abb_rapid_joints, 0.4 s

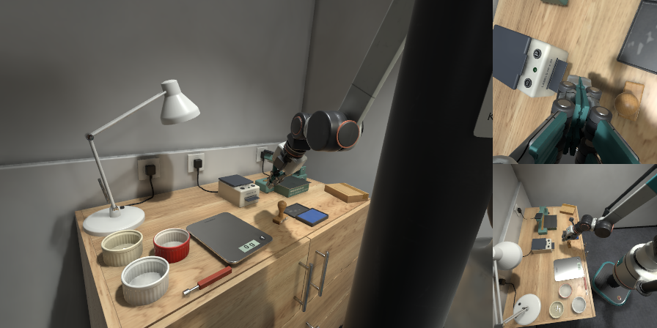R joints -22 28 155 3 54 62, 593 237 136, 52 26 -81, -50 -68 -53, 0. Torso joints 75. Camera -148 302 385, 97 5 -25, 6 -100 7
MoveAbsJ [-21.7,28.2,154.5,3.1,54.5,61.6], vmax, fine, tool0;
g_MoveTo 0.0;
Set_torso [74.6];

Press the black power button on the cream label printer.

MoveAbsJ [-25.0,33.5,150.6,0.4,54.4,66.2], vmax, fine, tool0;
